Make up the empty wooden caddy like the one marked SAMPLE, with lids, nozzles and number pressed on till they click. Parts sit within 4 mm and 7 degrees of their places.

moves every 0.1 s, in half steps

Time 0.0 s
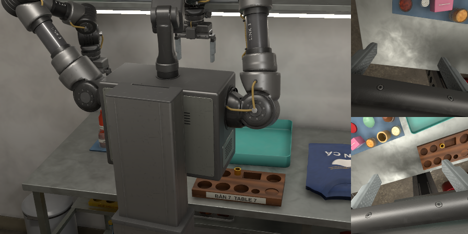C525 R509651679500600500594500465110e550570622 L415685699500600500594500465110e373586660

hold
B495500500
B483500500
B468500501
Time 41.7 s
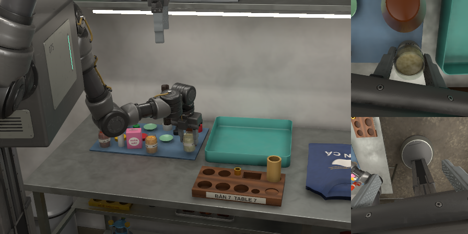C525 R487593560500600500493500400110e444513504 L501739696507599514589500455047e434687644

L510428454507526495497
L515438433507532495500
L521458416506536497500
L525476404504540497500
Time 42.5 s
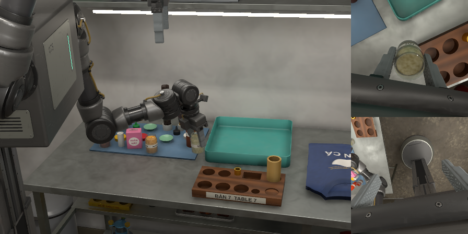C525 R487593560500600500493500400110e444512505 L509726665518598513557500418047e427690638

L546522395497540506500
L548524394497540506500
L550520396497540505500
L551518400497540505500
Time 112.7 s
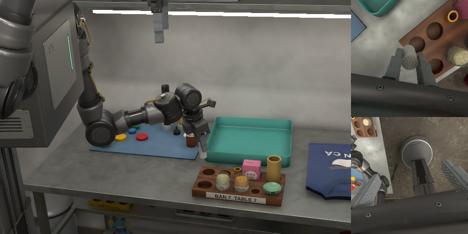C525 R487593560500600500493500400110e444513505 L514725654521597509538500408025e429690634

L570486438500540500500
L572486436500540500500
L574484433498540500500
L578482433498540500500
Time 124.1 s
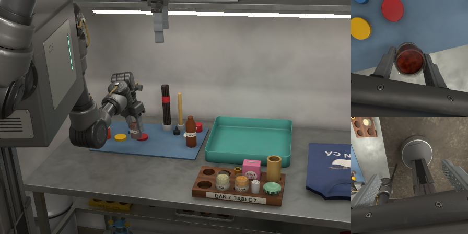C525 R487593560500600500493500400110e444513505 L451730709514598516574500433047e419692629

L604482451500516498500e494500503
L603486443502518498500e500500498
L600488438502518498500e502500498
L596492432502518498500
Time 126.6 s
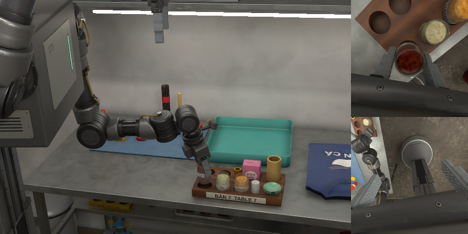C525 R487593560500600500493500400110e444512504 L513735631525596509536500407047e423691633

L502514498
L502512498
L500514500
L500516500
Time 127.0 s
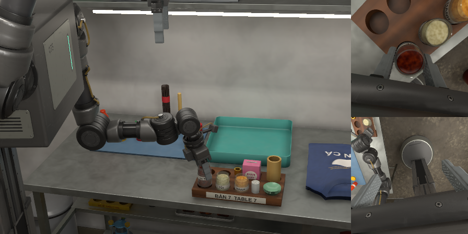C525 R487593560500600500493500400110e444512504 L513738631524597509536499407047e423691631

L500516500
L500516500
L500520500
L498522498
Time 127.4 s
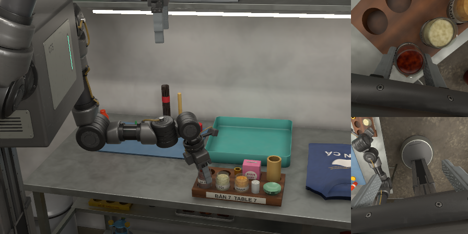C525 R487593560500600500493500400110e444512504 L513742631524597509536499407047e423691629

L498518498
L500510500
hold
hold
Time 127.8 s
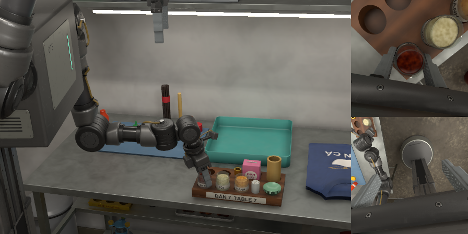C525 R487593560500600500493500400110e444512504 L513744631524597509536499407047e423691628

hold
L500502500500500500511
hold
hold
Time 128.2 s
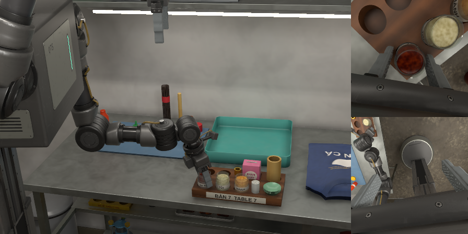C525 R487593560500600500493500400110e444512504 L513744631524597509536499407058e423692629

L500502500
L500498500
L500482500
L500464500
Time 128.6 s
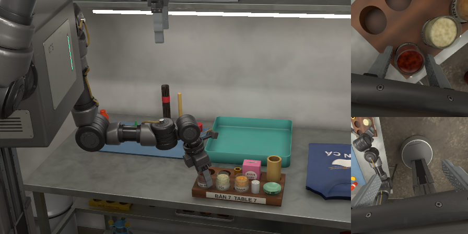C525 R487593560500600500493500400110e444512504 L513742631524597509536499407058e423692629

L500450500
L498444502
L497450508500498500500
L492462517500496500503
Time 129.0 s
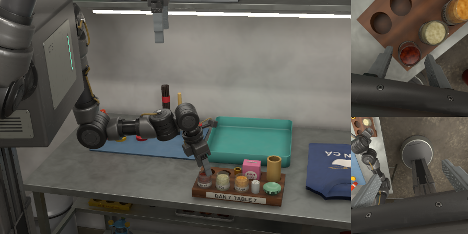C525 R487593560500600500493500400110e444512504 L513732632525596509537499407058e423691633

L485474536500490500500
L475478556502486500500
L466482577502482500500
L458486591502478500500
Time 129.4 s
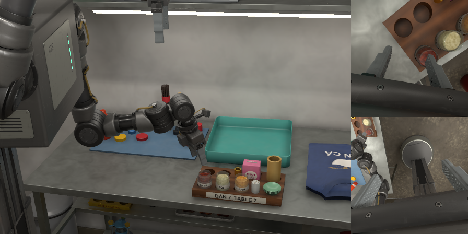C525 R487593560500600500493500400110e444512504 L508728644524596512546500411061e420691636

L453492601500474498500
L450496604500472500500
L448500604502470500500
L445504602502468500500
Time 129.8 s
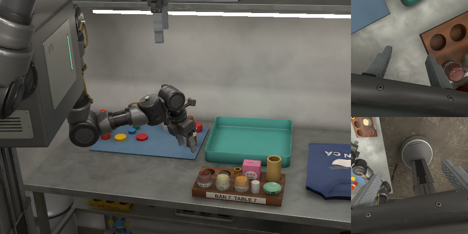C525 R487593560500600500493500400110e444512504 L498728665522596517562499422061e414691637

L443508603502466500500
L441512601502466500500
L439514601502466500500
L437518598502468500500
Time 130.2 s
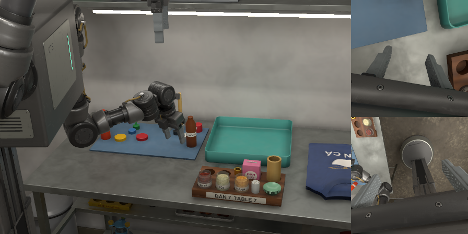C525 R487593560500600500493500400110e444512504 L486730685518596521579499438061e411691636

L436520596502470500500
L436522594502472502500
L436522594500474502500
L434524594500478500500
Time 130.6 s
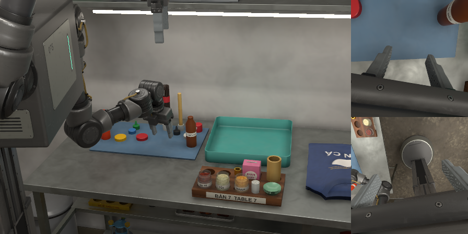C525 R487593560500600500493500400110e444512504 L473734703513596524589500454061e413691635

L434526592500482500500
L434528590500486502500
L437526587500490502500
L438524581
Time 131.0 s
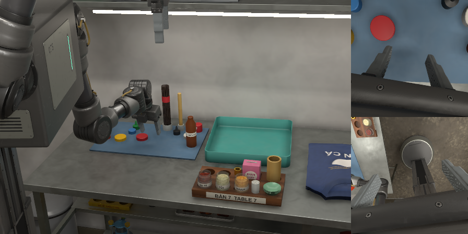C525 R487593560500600500493500400110e444512504 L460740721511596525592500462061e421691637

L445520572500496500500
L456518559
L470516543498498502500
L478514527
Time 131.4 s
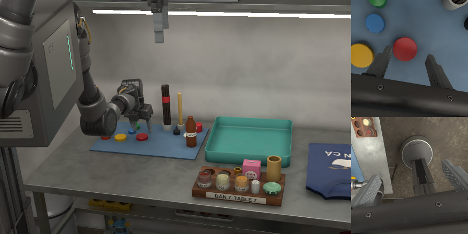C525 R487593560500600500493500400110e444512504 L452743732510597524593500463061e425689643

L490508514
hold
L500498500500500500500
hold
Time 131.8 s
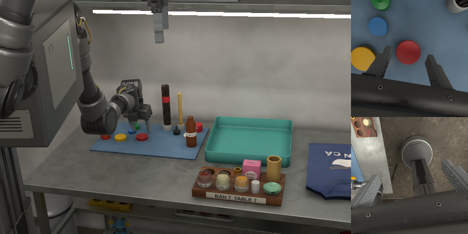C525 R487593560500600500493500400110e444512504 L451744733510597524593500463061e426689645

hold
L500510500
L498518500
L498528500
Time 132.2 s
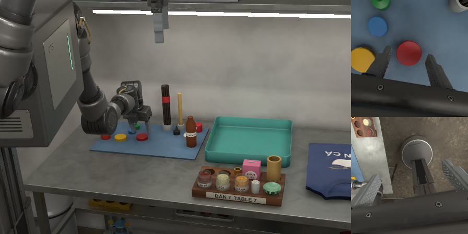C525 R487593560500600500493500400110e444512504 L451746733509597524593500463061e426688645

L500532500
L500526500
L500514500
L500506500
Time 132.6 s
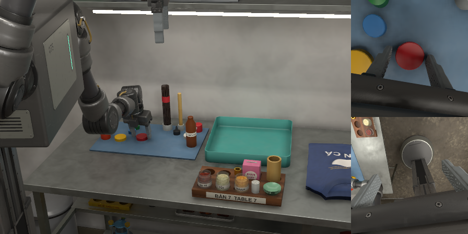C525 R487593560500600500493500400110e444512504 L451751733509597524593500463061e427688645

hold
hold
L500498500500500500481
hold
L500500500
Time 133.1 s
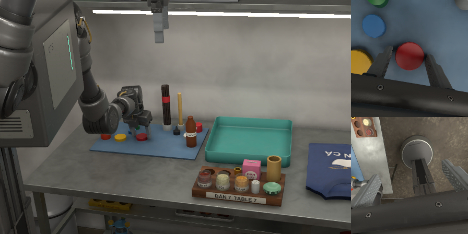C525 R487593560500600500493500400110e444512504 L451751733510597524593500463053e427688645

hold
hold
hold
L500500498500500500492
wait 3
L503488495502502500490
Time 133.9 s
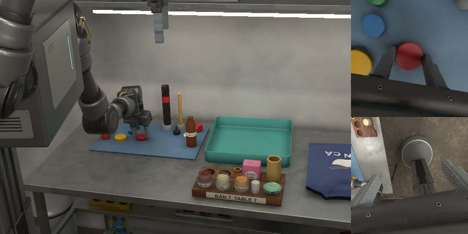C525 R487593560500600500493500400110e444512504 L451751733509597524593500463048e427688645

L509474489502504500500
L519464475502506500500
L530462457500508500500
L542462440500512500500
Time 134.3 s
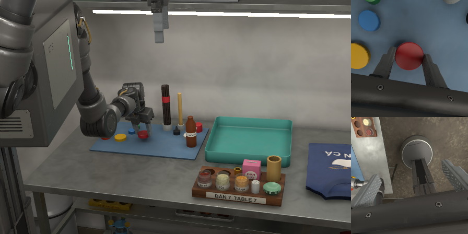C525 R487593560500600500493500400110e444512505 L455745728510596524592500460048e425689641

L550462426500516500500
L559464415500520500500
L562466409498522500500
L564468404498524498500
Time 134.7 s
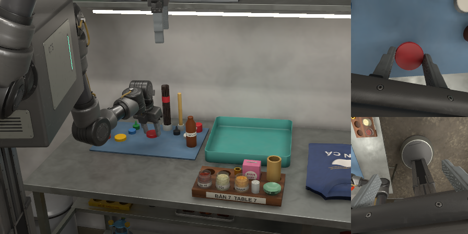C525 R487593560500600500493500400110e444512505 L466738712513596523586501449048e420691633

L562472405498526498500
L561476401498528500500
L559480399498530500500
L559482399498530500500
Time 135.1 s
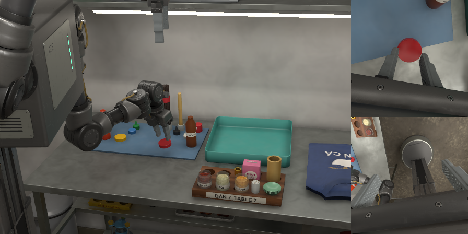C525 R487593560500600500493500400110e444512505 L477733693517597520575500434038e414692629

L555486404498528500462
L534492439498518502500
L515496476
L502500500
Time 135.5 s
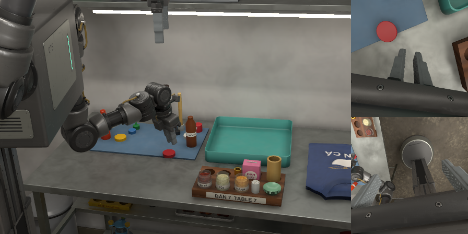C525 R487593560500600500493500400110e444512504 L485731680518597517566501424008e411692629

hold
L501500504502500500540
L503498510504498497540
L504506518503492495540
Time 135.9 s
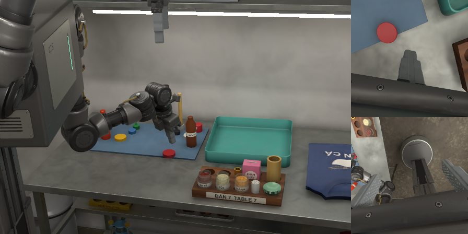C525 R487593560500600500493500400110e444512504 L485731680519597518566501425000e411692629

L504526528501486496540
L499540535502480498540
L490544542502472498540
L480538545502468500532
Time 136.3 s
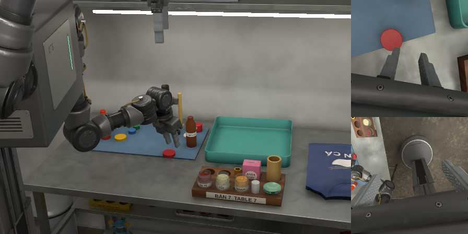C525 R487593560500600500493500400110e444512504 L485737687518596521575500434042e413692629

L474534546500470500500
L477526539498478500500
L484520528496488501500
L492514515496494503500
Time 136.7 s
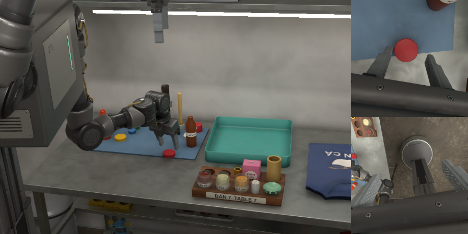C525 R487593560500600500493500400110e444512504 L481743695515596522585499447060e416692630

L497508506
L498502502
hold
hold
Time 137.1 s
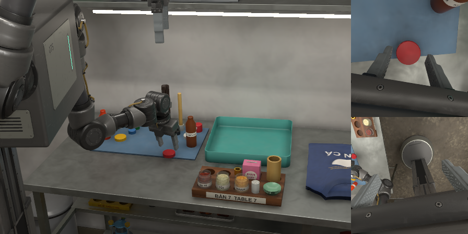C525 R487593560500600500493500400110e444512504 L480744696514597522585500448060e417692631

L500508498
L500518498502500500500
L500530498
L500534498
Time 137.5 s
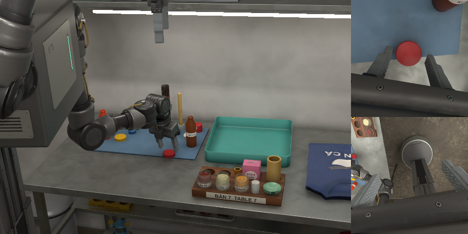C525 R487593560500600500493500400110e444512504 L480747695514597522585500448060e417692630

L500528500
L500516500
hold
hold
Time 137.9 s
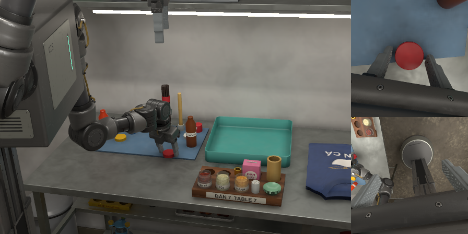C525 R487593560500600500493500400110e444512504 L480751695514596522585500448060e418692629

hold
L498500500500500500482
hold
L500500500
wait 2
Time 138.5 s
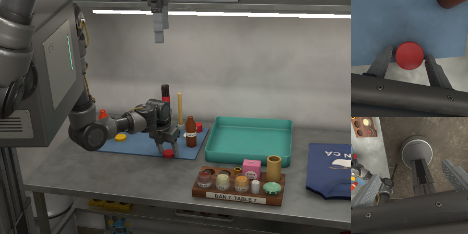C525 R487593560500600500493500400110e444512504 L480751695514596522585500448060e418692629

L500500500
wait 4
L500500500500500500492
hold
hold
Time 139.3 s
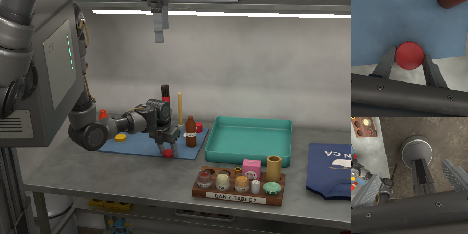C525 R487593560500600500493500400110e444512504 L480751695514596522585500448049e418692629

L501486496500502500490
L507470489500504500500
L515460474500508500500
L524458456498512500500
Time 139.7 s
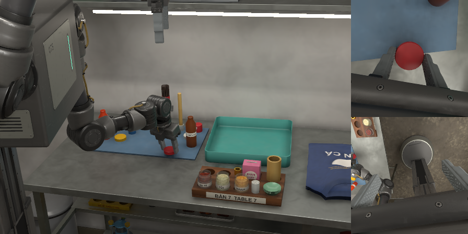C525 R487593560500600500493500400110e444512504 L482745692514596522583500444049e416692629

L533458435498518500500
L544456421500522500500
L548458411500528500500
L550458406500532500500
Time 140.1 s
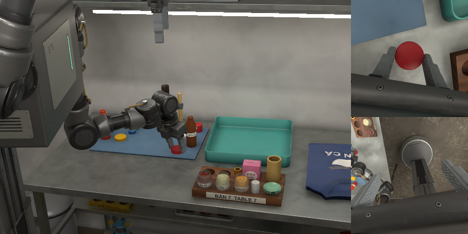C525 R487593560500600500493500400110e444512504 L490737676517597519573501432049e412692633

L549462400498536500500
L548464396498536500500
L550470394498534500500
L552474394500532498500
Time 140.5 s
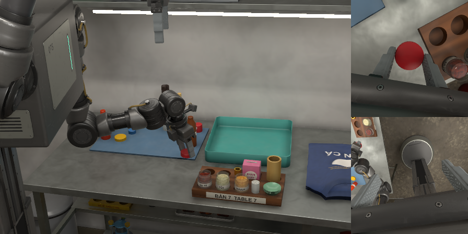C525 R487593560500600500493500400110e444512504 L500730656521597515555501417049e413691636

L552482396500528498500
L551490400500522498500
L545496413500516500500
L538500426498512500500
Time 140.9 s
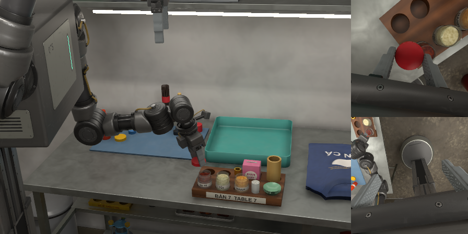C525 R487593560500600500493500400110e444512505 L509729637523596512543501410049e420691638

L529506446498508500500
L521510461498506500500
hold
L503502494
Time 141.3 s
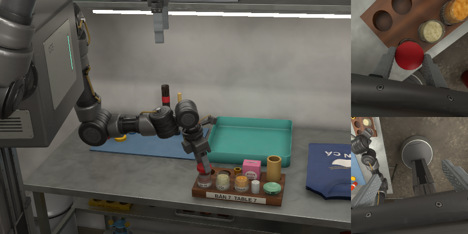C525 R487593560500600500493500400110e444512505 L512730631524597510540500408049e424690636

hold
hold
hold
L500510500
L500518502502500498500
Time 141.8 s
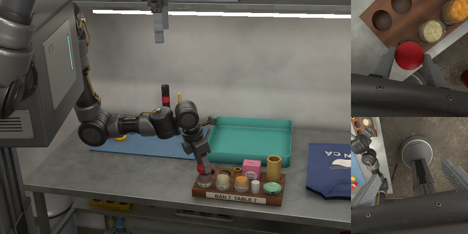C525 R487593560500600500493500400110e444512504 L513731631524597510540500408049e424691636

L500522502
L500520502
L500518500
L500520500
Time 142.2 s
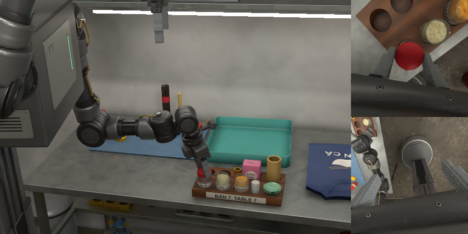C525 R487593560500600500493500400110e444512504 L513735631525596511539500408049e423691635

L502522500
L500522500498500502500
L500528500
L500528502
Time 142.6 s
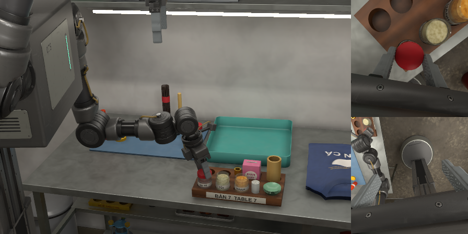C525 R486593560500600500493500400110e444512505 L513736631525596511540500408049e423691634

L500530502
L500528502
L500518500
L498506500500500502500
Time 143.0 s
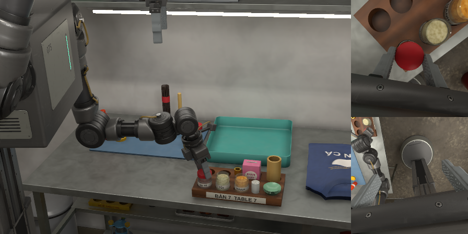C525 R486593560500600500493500400110e444513504 L513736631525596511540500408049e423691634

L498494500
L498486500
L500484500
hold
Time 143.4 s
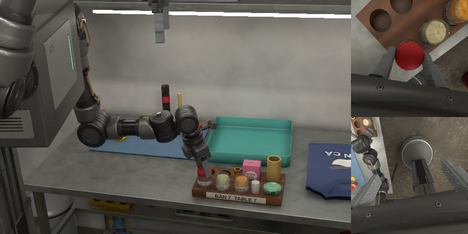C525 R487593560500600500493500400110e444513504 L513734631524596511540500408049e423691635

hold
L500498500
hold
L500504500
